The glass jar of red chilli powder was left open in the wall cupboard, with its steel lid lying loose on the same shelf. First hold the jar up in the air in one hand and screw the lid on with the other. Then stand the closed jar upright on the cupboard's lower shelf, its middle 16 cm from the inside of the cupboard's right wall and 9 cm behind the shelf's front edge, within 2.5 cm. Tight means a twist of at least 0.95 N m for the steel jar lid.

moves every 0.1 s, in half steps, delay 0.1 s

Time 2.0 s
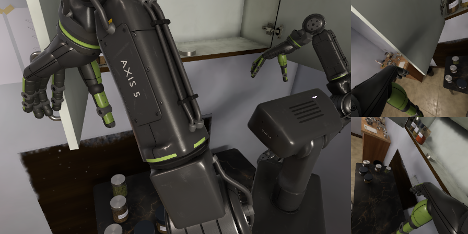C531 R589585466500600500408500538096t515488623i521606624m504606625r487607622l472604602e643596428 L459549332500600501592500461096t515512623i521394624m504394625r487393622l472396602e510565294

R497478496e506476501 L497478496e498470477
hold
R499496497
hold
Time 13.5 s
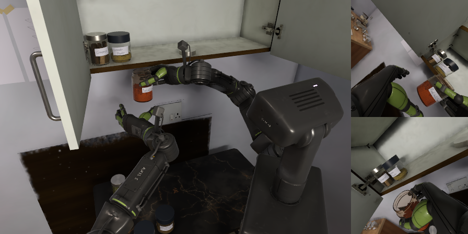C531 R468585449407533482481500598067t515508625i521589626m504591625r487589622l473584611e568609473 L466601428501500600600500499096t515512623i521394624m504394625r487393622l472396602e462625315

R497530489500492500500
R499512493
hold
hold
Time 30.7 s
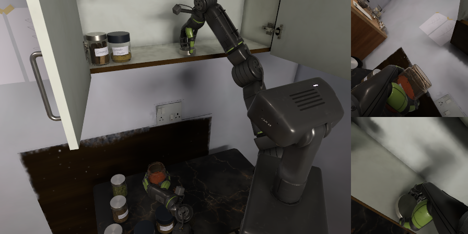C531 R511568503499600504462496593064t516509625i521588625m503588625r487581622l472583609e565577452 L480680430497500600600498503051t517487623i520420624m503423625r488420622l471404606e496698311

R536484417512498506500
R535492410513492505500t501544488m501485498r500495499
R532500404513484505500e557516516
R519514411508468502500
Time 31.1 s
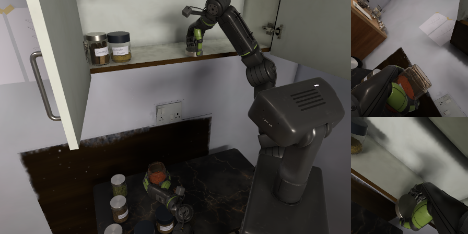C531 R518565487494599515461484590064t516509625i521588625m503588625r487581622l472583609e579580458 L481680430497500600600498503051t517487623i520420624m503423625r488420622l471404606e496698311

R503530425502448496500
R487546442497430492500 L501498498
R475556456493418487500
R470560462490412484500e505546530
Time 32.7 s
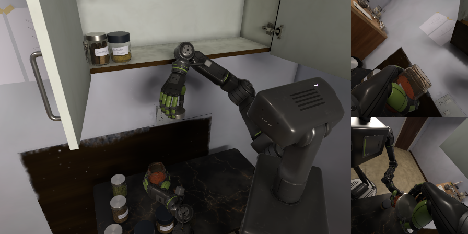C531 R499614446501600500468500405064t515509624i521588625m503588625r487581621l472583609e565606471 L480681430497500600600498503051t517487623i520420624m503423625r488420622l471404606e496698311

R470560458499412502500e415514472
R472560459498414499500e425488462
R475554462498422499500e444450451
R478548464499428502500e451428439
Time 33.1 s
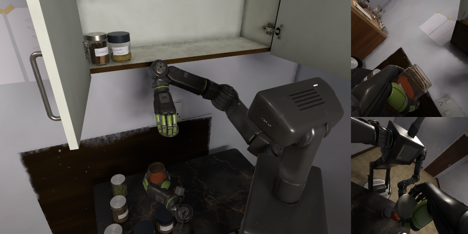C531 R492628438501600499534499406064t515509624i521588625m503588625r487581621l472583609e547608465 L480681430497500600600498503051t517487623i520420624m503423625r488420622l471404606e496698311

R476550463499426502500e446426421
R475554465497422501500e436438406
R474558467498420499500e435462408
R475560465500422500500e438490423
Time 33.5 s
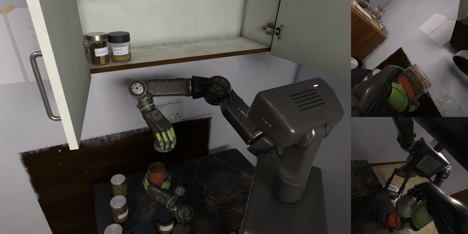C531 R486640431503600499580497440064t515509624i521588625m503588625r487581621l472583609e535593449 L481680430497500600600498503051t517487623i520420624m503423625r488420622l471404606e496698311

R480558469497434501500
R487550477497450501500
R493536487500470500500e478530495
R499522493500486500500m501484498r502495500e487524504
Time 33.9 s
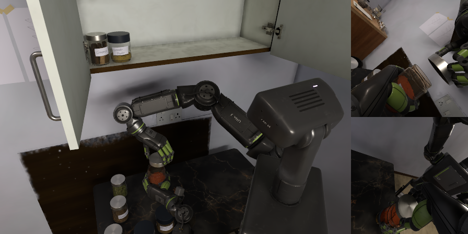C531 R481653425504600499599496485064t515509624i521588625m503588625r487581621l472583609e525594438 L480681430497500600600498503051t517487623i520420624m503423625r488420622l471404606e496698311

R502510496
hold
hold
hold
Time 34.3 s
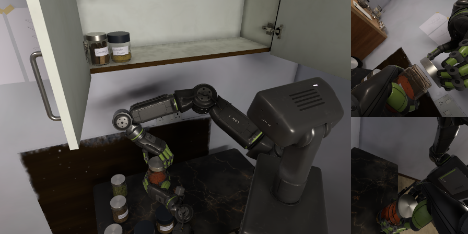C531 R481656424504600499600496491064t515509624i521588625m504588625r488581622l472583609e524596438 L480681430497500600600498503051t517487623i520420624m503423625r488420622l471404606e496698311

hold
hold
R502498501
hold
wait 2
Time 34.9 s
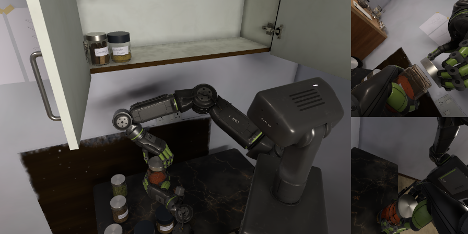C531 R481656424504600499600496491064t515509624i521588625m504588625r488581622l472583609e524597439 L480681430497500600600498503051t517487623i520420624m503423625r488420622l471404606e496698311

R499498497503500499500
R496500498504500497500e489500481
R493502496505500496500e483494467
R490502497505500496500e481492459
R492500498505500496500e482494461
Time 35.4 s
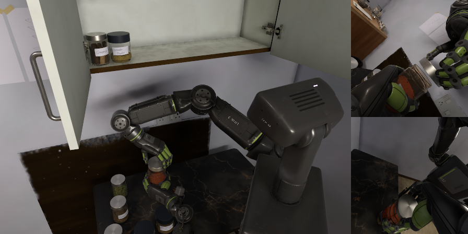C531 R480657425506600502599494491064t515509624i521588625m504588625r488581622l472583609e522596435 L480681430497500600600498503051t517487623i520420624m503423625r488420622l471404606e496698311

R496500500504498497500e487498473
R498498499503498499500
hold
hold
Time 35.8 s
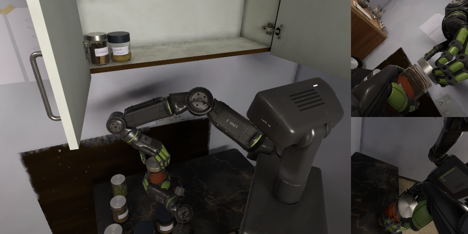C531 R478657425508600504599492491064t515509624i521588625m504588625r488581622l472583609e519595429 L480680430497500600600498503051t517487623i520420624m503423625r488420622l471404606e496698311

hold
hold
R504500497
hold
hold
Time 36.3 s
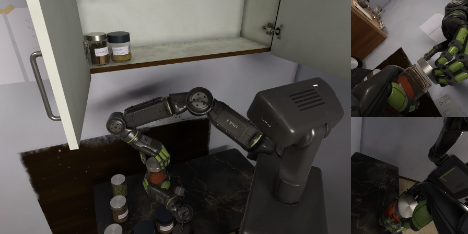C531 R478657425508600504599492491064t515509624i521588625m504588625r488581622l472583609e520595429 L480681430497500600600498503051t517487623i520420624m503423625r488420622l471404606e496698311

hold
R504498497
R504502497497502501500
R504504497e499512511
R504504497497500501500t504544488i498471496m501484498e496516512
R503502499e495514509
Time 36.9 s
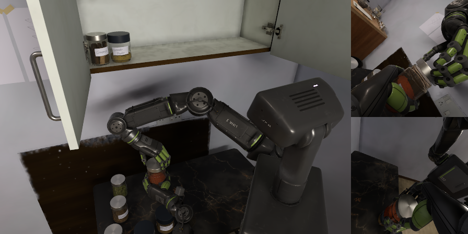C531 R478658425508600503599492491064t515509624i521588625m504588625r488581622l472583609e520595431 L480681430497500600600498503051t517487623i520420624m503423625r488420622l471404606e496698311

R504502497
R502502496500504500500
R502506496500508500500
R504508497500514500500e498520517
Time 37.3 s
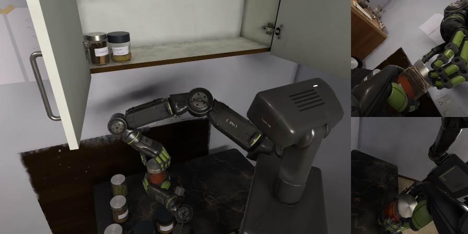C531 R478659425508600502599492489064t516509625i520588625m504588625r488581622l472583609e520597432 L480680430497500600600498503051t517487623i520420624m503423625r488420622l471404606e496698311

R504508497503520499500e499528524
R504508500503522499500e501526525
R504508500502522501500t501544488e503522524
R504506497502522501500e504522522
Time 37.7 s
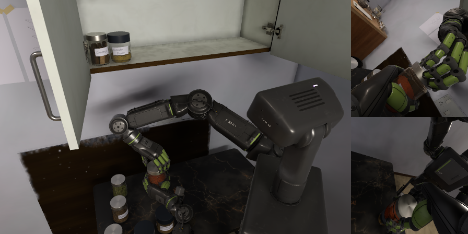C531 R479662425508600502596492475064t516509624i520588625m504588625r488581622l472583609e520601437 L480680430497500600600498503051t517488623i520420624m503423625r488420622l471404606e496698311

R504506497500524500500e504524522
R504504497500518500500
hold
hold
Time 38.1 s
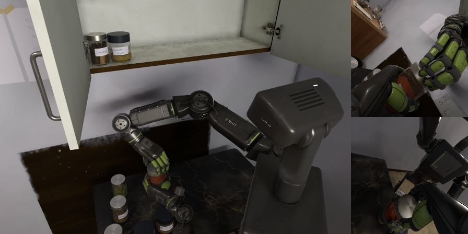C531 R479663425508600501592493461064t514509624i520587625m504588625r488581622l472583609e522604441 L481681430497500600600498503051t517488623i520420624m503423625r488420622l471404606e496698311

hold
hold
hold
R504500497502522501500e505520521
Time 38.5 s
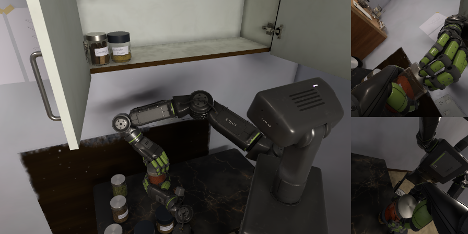C531 R479663425508600501592493461064t514509624i520587625m504588625r488581622l472583609e522604442 L481681430497499600600498503051t517488623i520420624m503423625r488420622l471404606e496698311

R504500497504546500500
R504502500504564500500e525522544
R504502497504578500500e540524557
R504502497504592500500e559528569
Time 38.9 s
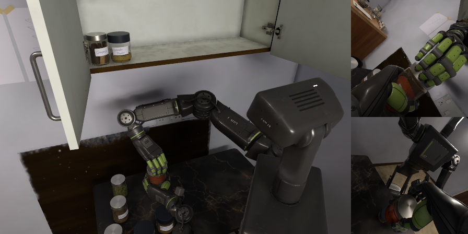C531 R479663425508600501571495430064t514509624i520587625m504588625r488581622l472583609e526607448 L480681430497499600600498503051t517488623i520420624m503423625r488420622l471404606e496698311

R505500496506602501500e574528574
R505500496506606501500
R505498496506606501500
R503500495506606501500
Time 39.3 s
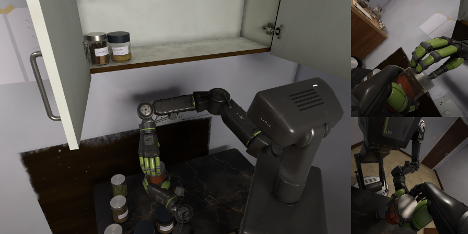C531 R479663424507600500503500400064t514509624i520587625m504588625r488581622l472583609e541611463 L481681430497499600600498503051t517487623i520420624m503423625r488420622l471404607e496698311

R501500494506606501500e581470526
R499500493506600501500
R499500493506594501500e552444495
R499500493504586500500
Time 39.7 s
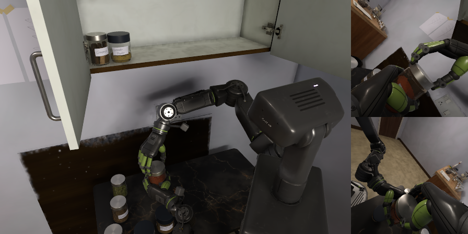C531 R479663424505600500433503426064t514509624i520587625m504588625r488581622l472583609e559605469 L480681430497499600600498503051t517487623i520420624m503423625r488420622l471404607e496698311

R499500493504576500500 Lm501516496r500506499
R499500493504572500500e502410445
R501500494503568499500
R501500494503564499500t505545488i500473496m501486498r500496500e482430439
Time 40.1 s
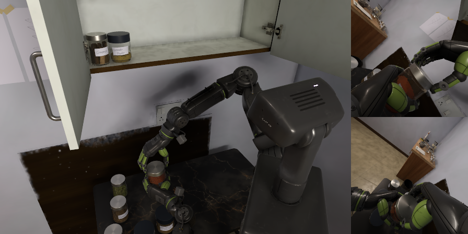C531 R479663424504600500403504475064t514508624i520587625m504588625r488581622l472583609e564589462 L480681430497499600600498503051t518487623i520420624m504423626r487421622l471404607e496698311

R501500494504562497500e476462459
R499502497504566497500e470486475
R499504497505580498500e455506486 Lt500456487l501502501
R499502497507592499500e437520488
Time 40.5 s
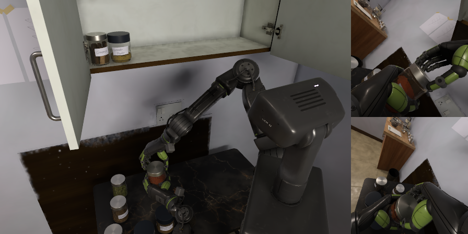C531 R479663424504600500403504524064t514508624i521587625m504588625r487581622l472583609e560578452 L481681430497499600600497503051t518487623i520420624m504423626r487421622l471404607e496698311

R497502496507600499500e420532486
R498502495505602498500e413526469
R500502496504590497500
R501502494504574497500
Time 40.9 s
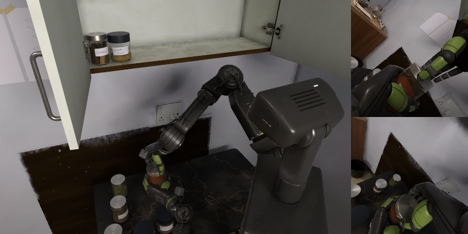C531 R478663424503600503443499582064t514508624i521587625m504588625r487581622l472583609e546583448 L480681430497500600600497503051t517487623i520420624m503423626r487421622l471404607e496698311

R503502495504568497500t506545488m500485498
R504502497502566496500
R502502496501566498500
R501502498501566498500e455530479
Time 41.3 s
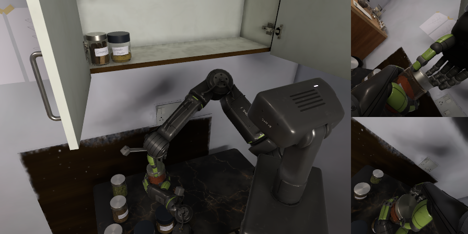C531 R478663424504600504490496599064t513508624i521587625m504588625r487581622l472583609e535583439 L480681430497500600600498503051t517487623i520420624m503423626r487421622l471404607e496698311

R502502496501566498500t509545488i498473496r501495499
R501498498500494500500e502498501 L501498498500500500500
Rt517545488
hold
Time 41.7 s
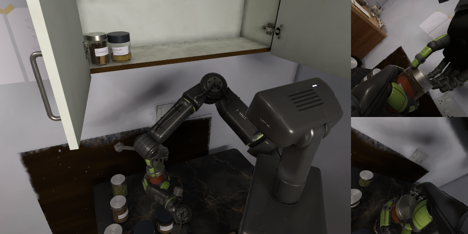C531 R477663424504600505505495600064t513508624i521586625m504587626r488580622l472583609e530585436 L480681430499500600600497501051t517488623i520420624m503424626r487421622l471404607e495697310

R504498497m500487498r500499500
hold
hold
R500498496500508500500m501486498r501497500
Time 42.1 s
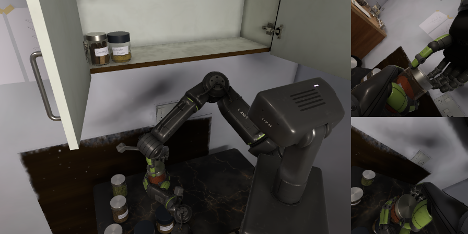C531 R478663424504600505504495600064t515508624i521587625m503587626r487581622l472583609e532584436 L480681430499500600600497501051t517487623i520420624m503424626r487421622l471404607e495697311

R502498496500514500500
R504498497500522500500e485516499
R502498496501528498500e480526503
R502498496501532498500t512546488r500495499
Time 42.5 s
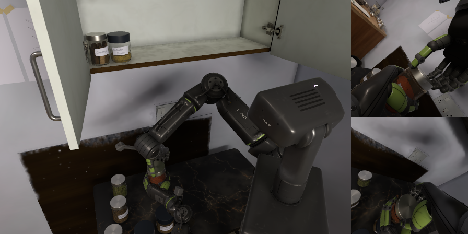C531 R478663424504600505514495599064t511508624i522586625m505588626r488581622l472583609e530585436 L481681430500500600600497500051t517488623i520420624m504424626r487421622l471404607e495697310

R502498496501532498500
R504498497502526501500t517545488
R504498497502522501500
R504498497500518500500t520546487i496474496m499485497
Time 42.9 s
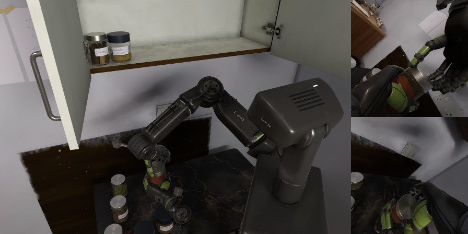C531 R478663424504600505530494595063t508509624i523586625m505588626r487582622l472583609e527588435 L481681430501500600600498499050t517488623i520421624m504424626r487421622l471404607e495697310

R503498499500502500500 L501498498500500500500r501506499l499502501
Rt522546487i495473496m498485497
R501496498
R501496498500508500500
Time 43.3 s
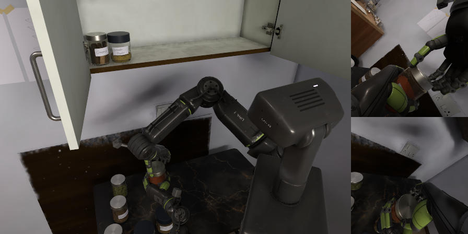C531 R478663424505600505530494595063t511508624i522586625m504588625r487581621l472583609e527588435 L481681430504499600600498496050t517488623i520420624m504424626r487421622l470404607e494697309

hold
R503498499502502501500t515539492i497478497m500489498r500496500
Rt507515500i498492500m500496500r500499500
Rt500499500i500501500m500501500r500501500l500501500
Rt500497500i500503500m500503500r500503500l500503500
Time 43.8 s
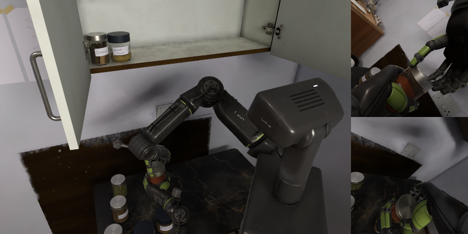C531 R478663424504600505528494596064t511508624i522586625m503588625r487581622l472583609e528588435 L481681430504499600600497496050t517487623i520420624m504424626r487421622l470404607e494697309

Rt501496499i500505500m500505500r500505500l500505500
Rt503485499i499515500m500515500r500515500l500510498
R502498496t505479497i499515499m500516500r500521500l500515495 Lt501456488r501506499l502502501
Rt503486499i499508499l500512495
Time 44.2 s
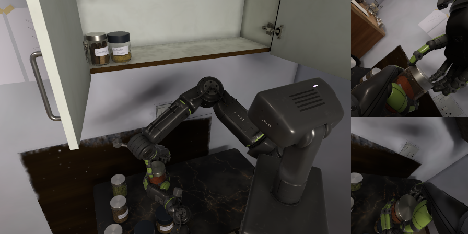C531 R478663424504600506531493595079t511501624i522595626m503595626r487588622l472590609e527588435 L481681430501499600600497499050t517487623i520421624m504424626r487421622l470404607e495697310

Rt502496500i500503499m501503499l500508496
Rt500503501i500501500m501499500
Rr501501500
hold
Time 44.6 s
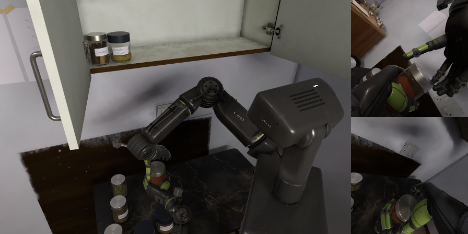C531 R478663424504600506531493595096t515488623i521605625m504605625r487604622l472602604e527588435 L481681430501499600600498499050t517488623i520421624m504424626r488421622l472404606e495697310

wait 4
Ll499502501
hold
Rt501500501
hold
R501496498
R503492499500498504500t500501500 L503496499
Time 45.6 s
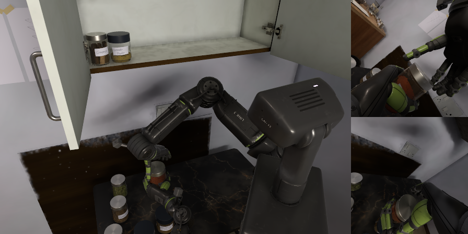C531 R478663424504600506531493595096t515489623i521604625m504604626r488605622l472602604e527588435 L481681430501499600600498499050t517488623i520421624m504424626r488421622l470404607e495697310

R504488497499496511500 L503494499e510506503
R507478499497490523500 L503480499e515508506
R511466501497482537500 L503464499
R514450503496474552500 L502444501499498502500
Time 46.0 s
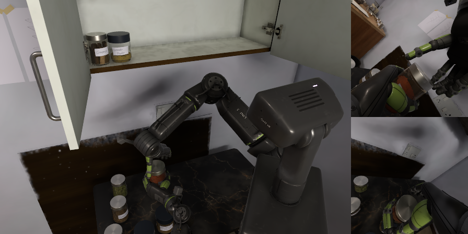C531 R478660424491600504526498597096t515490623i521604625m504604626r488605622l472602604e531586438 L481678430501499600600498499050t517488623i520421624m504424626r488421622l470404607e497698310

R515440506497468563500 L499424502e474476525
R517430506494466569500 L501410503498498504500t502456488m500515495l502502501e466468532
R515428506494466569500e614526584 L501404503e465464538
R512426506494466569500e604570596 L498400504501498503500e466460541
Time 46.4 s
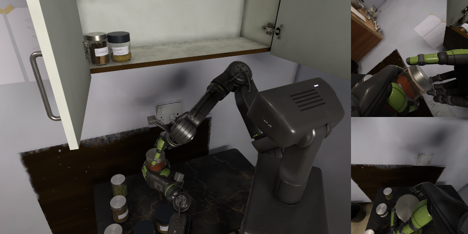C531 R479646425447584492499508600096t515490623i521604625m504604626r488605622l472602604e553580451 L481662431500500600600500500050t517488623i520421624m503424626r488421622l471404607e492694315

R510426507494466569500e596600597 L496398503500498504500e461446541
R507424508496468565500e589606577 L496400503e461440541
R503426508497472559500e580590550 L497402501499498502500e467442542
R496434503497480546500 L501412498499498502500e471444539
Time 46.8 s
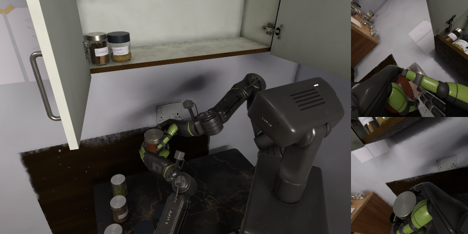C531 R480629427417549471470505595096t515490623i521604625m504604626r488605622l472602604e575599470 L479640432498500600600502501050t517488623i520421624m503424625r488421622l472404606e484683324

R493442496498486530500 L501420498501498503500e473442531
R491458495499492515500 L499442497l499502501e477452519
R493472496499498506500 L499462497499500502500e483464511
R496486498 L499482497499500502500e490478506
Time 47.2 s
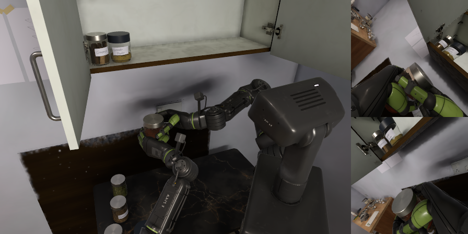C531 R478618426413531463460499592096t515490623i521604625m504604626r488605622l472602604e583606473 L479626433497500600600503503050t517488623i520421624m503424625r488421622l471404607e478671331

hold
hold
hold
hold
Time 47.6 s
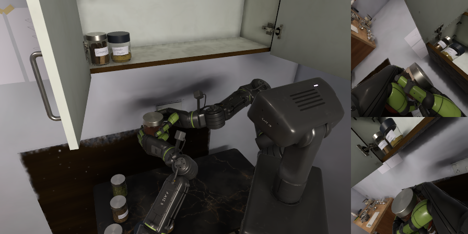C531 R478617426412531463461500592096t515490623i521604625m504604626r488605622l472602604e583606473 L479625433497501600600504503050t517488623i520421624m503424625r488421622l471404607e477669331

hold
R500498496
R498498495
hold
R502496496
hold
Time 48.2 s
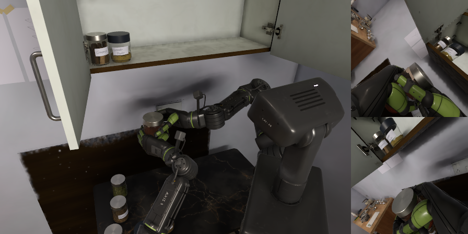C531 R477617426412531463461500592096t515490623i521604625m504604626r488605622l472602604e583605473 L479625433497500600600504503050t517488623i520421624m503424625r488421622l471404607e477669331

Ll502502501
R503498495t500514501i500488501m500490500r500489500l500491504
R505496496t500516501i500487501m500489500r500488500l500490505
R507496495t500514501i500488500m500489500r500489500l500489504
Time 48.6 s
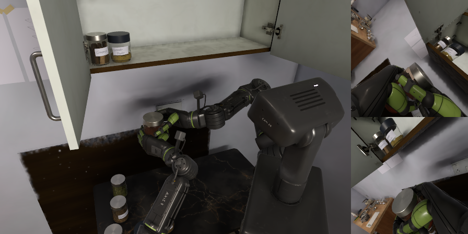C531 R478617426412531463461500592086t515497624i521597626m504599626r488599622l472596607e583605473 L479625433497500600600504503050t517488623i520421624m503424625r488421622l472404606e477669331

R507496495t500511500i500491499m500489500r500488500
Rt500506500i500491500m500489500r500489500l500494501
R505496496t500508500i500499500m500500499r500499500l500501500
Rt501527497i499491500m500498499r500498500l500502500 Ll499502501
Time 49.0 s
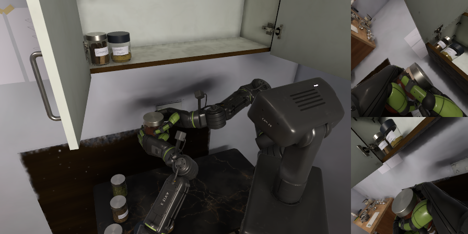C531 R478616426412531463461500592069t515505624i521588625m504589626r488590622l472586609e583606473 L479624433497500600600504503050t517488623i520421624m503424625r488421622l472404606e477669331

Rt502543491i499483499m500493499r500496500
Rt503545489i499477499m500488499
Rt503545488i499473498m500485499r500492500l500498500
Rt503544488m500484498l500497500
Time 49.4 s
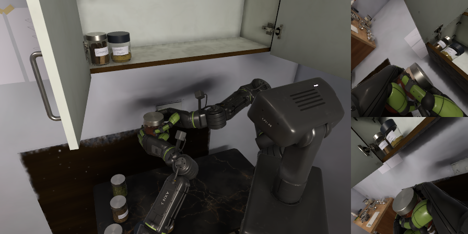C531 R479616426412531463461499592066t516510624i521590625m504591625r487593621l472589609e583605473 L479625433497501600600504503051t517488623i520421624m503424625r488421622l471404607e477669331

Rt502541489m500485498l500496501
Rt502538491i500476498m501486499r501493500l500498501
Rt501535493i500480499m501488499
Rt500532494i500482499m501489499l501500500
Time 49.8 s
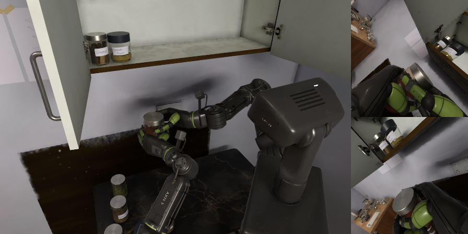C531 R479616426412531463461499592066t516510624i521590625m504591625r487592621l472588610e583605473 L479625433497501600600504503051t517488623i520421624m503424625r488421622l471404607e477669331

Rt500528495i500484499m500490499r500494500l500501500 Lt500474496i500513499m501509498r500503500l501501500
Rt500526496 Lt500498500i500501500m500501500r500501500l500501500
Rt500525497i500484500m500491500r500495500 Lt500502500i500498500m500498500r500498500l500498499
Ri500485500 Lt499503500i500496500m500496500r500496500
Rt500526496m500491499l500501500 Lt499506500i500491501m500488500r500490500l500492496
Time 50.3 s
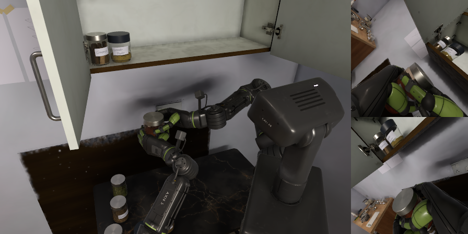C531 R479616426412531463461499592066t515509624i521589625m504591625r487592621l472589609e583605473 L479625433497501600600504503055t518491623i520419624m503423626r488421622l471405607e477669331

Rt501531495i500483499m500490499r501494500 Lt499519500i501478500m500477499r500482499l501492496
Rt501535494i500480499m500489499 Lt499524498i501479500m500475500r500477500l501492496
Rt502536493l500499500 Lt499517498i501489500l500497498
Lt499505499i500496499
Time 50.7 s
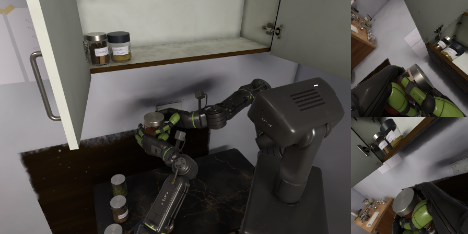C531 R479617426413531463461500592066t514509624i521589625m504591625r488592621l472590609e584606473 L479624433497500600600504503094t516509623i520398625m503401626r488402622l472396603e477669331

Lt500498501i500499500
Rt503535493l500498501 Lm501500499
Ll501501501
Rt503534494i499481499
